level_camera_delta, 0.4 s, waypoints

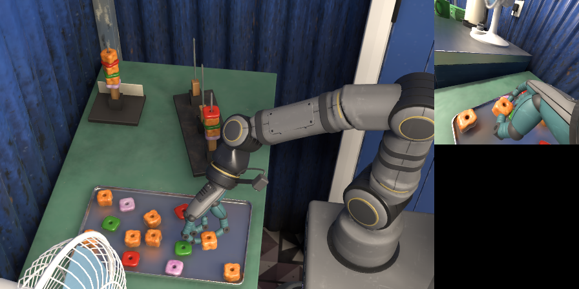R -18 971 646, 15 92 -37, -92 -1 -38, 14, tips 15 20 91, 14 57 92, 6 37 56. Base. Camera 1814, 0 74 68, 100 0 0

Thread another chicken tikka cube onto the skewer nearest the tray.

R502430588500501499486t499503499i500495498m500501497 B500500500
